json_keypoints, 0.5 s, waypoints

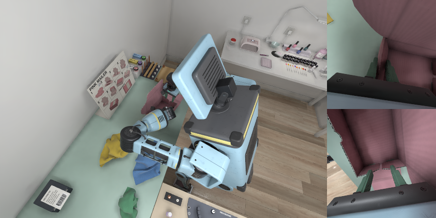R 441 -177 76, 1 1 -100, 100 -4 1, 49. L 452 25 48, 54 -3 -84, -4 -100 1, 22. Base. Camera 145 529 1037, 24 -51 -82, -85 -52 8
{"right": {"points": [440.1, -178.3, 196.3, 406.4, -175.6, 76.1, 475.4, -178.7, 76.5]}, "left": {"points": [386.8, 29.1, 149.2, 450.9, 4.2, 48.7, 452.5, 46.1, 48.1]}, "base": [0.0, 0.0, 0.000]}

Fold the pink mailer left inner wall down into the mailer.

{"right": {"points": [440.5, -179.3, 183.5, 404.3, -177.5, 63.8, 475.1, -180.7, 63.3]}, "left": {"points": [388.8, 30.5, 149.0, 453.0, 14.6, 48.0, 454.0, 41.5, 48.0]}, "base": [0.0, 0.2, 0.001]}
